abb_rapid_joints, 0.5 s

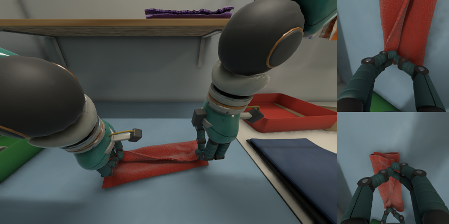R joints 114 39 -124 118 -110 42 101, 403 -86 70, 24 4 -97, -96 -14 -24, 0, tips 0 -6 144, 12 4 146, -12 4 146. L joints 75 50 -91 125 -141 81 -69, 404 141 41, 45 8 -89, -88 -15 -46, 0, tips 0 8 146, 12 0 145, -12 -8 148. Torso joints 485. Base. Head 0 29. Camera 199 0 289, 88 0 -48, 0 -100 0
T_ROB_R: MoveAbsJ [113.8,38.9,-124.0,117.5,-110.3,42.3,101.2], vmax, fine, tool0;
T_ROB_R: g_MoveTo 0.0;
T_ROB_R: Set_thumb [0.0,-5.7,144.5];
T_ROB_R: Set_index [11.5,3.9,146.3];
T_ROB_R: Set_middle [-11.5,3.5,146.3];
T_ROB_L: MoveAbsJ [74.9,50.2,-91.4,125.2,-141.0,81.3,-69.4], vmax, fine, tool0;
T_ROB_L: g_MoveTo 0.0;
T_ROB_L: Set_thumb [0.0,8.3,145.8];
T_ROB_L: Set_index [11.5,0.4,145.1];
T_ROB_L: Set_middle [-11.5,-7.7,148.0];
Set_torso [485.1];
Set_base [0.0,0.0,0.0];
Set_head [-0.1,28.7];

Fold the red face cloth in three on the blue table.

T_ROB_R: Set_thumb [0.0,-6.6,144.5];
T_ROB_R: Set_index [11.5,4.9,146.3];
T_ROB_R: Set_middle [-11.5,4.5,146.3];
T_ROB_L: MoveAbsJ [74.7,50.1,-91.3,125.0,-141.3,81.2,-69.1], vmax, fine, tool0;
T_ROB_L: Set_thumb [0.0,2.3,142.8];
T_ROB_L: Set_index [11.5,-0.6,145.1];
T_ROB_L: Set_middle [-11.5,-0.8,145.0];
Set_base [-0.1,0.1,0.0];
Set_head [0.0,28.8];
